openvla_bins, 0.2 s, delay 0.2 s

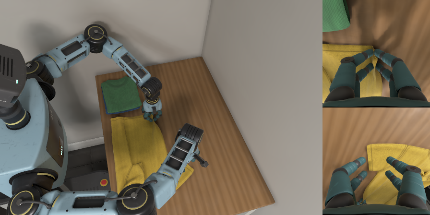R 96 219 999, -2 58 82, -70 58 -42, 44, tips 18 -30 131, 19 30 131, -19 30 131, -19 -30 131. L -42 42 1207, -1 57 82, 97 -20 15, 0, tips 19 2 132, 19 -13 131, -19 -12 131, -19 4 132. Base. Camera 1033, 1 -57 -82

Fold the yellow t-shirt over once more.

129 127 128 128 128 128 100 128 128 128 128 128 128 128 128 128 128 128 128 128 128 128 128 128 128 0 128 128 128 128 128 128 128 128 128 128 128 128 128 128 128
